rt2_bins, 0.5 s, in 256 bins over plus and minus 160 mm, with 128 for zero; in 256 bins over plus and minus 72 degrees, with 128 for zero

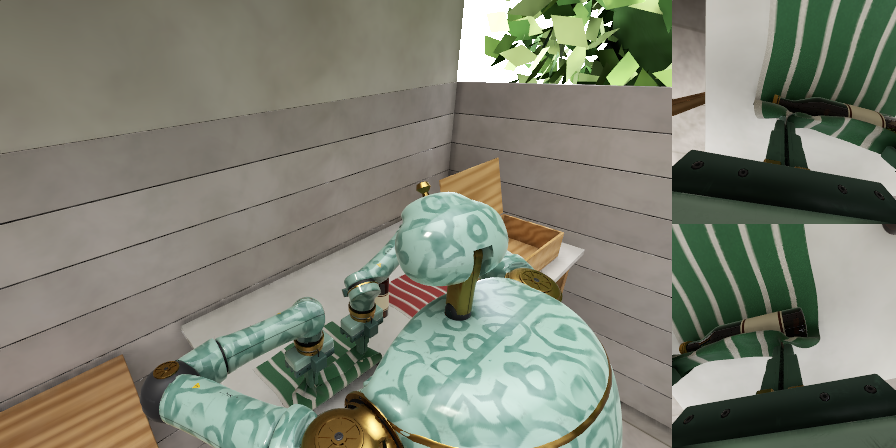R 395 -78 102, 3 -1 -100, 0 -100 1, 2. L 398 88 104, 5 0 -100, 2 -100 0, 2. Base. Camera -129 394 827, 71 -55 -44, -63 -77 -5

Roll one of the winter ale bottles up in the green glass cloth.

0 164 128 122 128 112 128 245 164 129 122 128 111 128 255 128 128 128
